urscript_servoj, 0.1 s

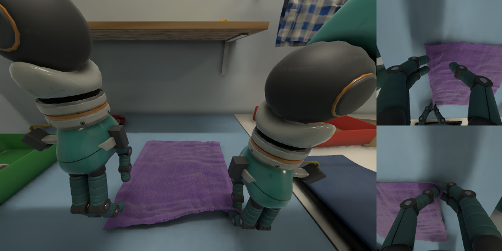R joints 105 43 -121 121 -107 42 103, 332 -98 30, 4 8 -100, -100 0 -4, 0, tips 0 -8 147, 12 4 147, -12 4 148. L joints 94 54 -101 124 -102 64 92, 346 128 76, 4 0 -100, 100 0 4, 37, tips 0 28 145, 12 -26 146, -12 -27 146. Torso joints 485. Base. Head 0 29. Camera 199 0 288, 88 0 -48, 0 -100 0
servoj([1.8241, 0.7442, -2.1096, 2.1140, -1.8609, 0.7376, 1.7960]) # right
rq_move(255) # right
set_thumb([0.000, -0.008, 0.147]) # right
set_index([0.012, 0.004, 0.147]) # right
set_middle([-0.012, 0.004, 0.148]) # right
servoj([1.6411, 0.9396, -1.7580, 2.1599, -1.7799, 1.1124, 1.5976]) # left
rq_move(180) # left
set_thumb([0.000, 0.028, 0.145]) # left
set_index([0.012, -0.026, 0.146]) # left
set_middle([-0.012, -0.027, 0.146]) # left
set_torso([0.485])
set_base([0.000, 0.000, 0.0000])
set_head([-0.0009, 0.5006])

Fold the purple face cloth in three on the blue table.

set_thumb([0.000, 0.003, 0.142]) # right
set_index([0.012, -0.003, 0.144]) # right
set_middle([-0.012, -0.006, 0.143]) # right
servoj([1.6363, 0.9412, -1.7605, 2.1623, -1.7871, 1.1105, 1.6009]) # left
rq_move(185) # left
set_thumb([0.000, 0.026, 0.145]) # left
set_index([0.012, -0.024, 0.146]) # left
set_middle([-0.012, -0.025, 0.146]) # left
set_head([0.0000, 0.5019])
